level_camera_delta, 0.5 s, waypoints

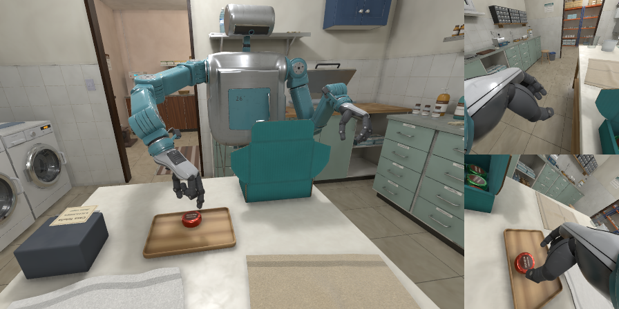R -121 304 479, 2 100 3, 79 0 -62, 41, tips 15 8 124, 15 85 125, 6 43 74. L 403 209 695, -37 79 -50, -73 8 68, 32, tips 15 -23 125, 21 -70 125, 4 -70 125. Base. Camera 384, -1 35 94, 100 2 0

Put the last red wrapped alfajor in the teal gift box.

R500557500500500500499t500500500i500501500m500500500 L500500500500500500499i500501500m500500500
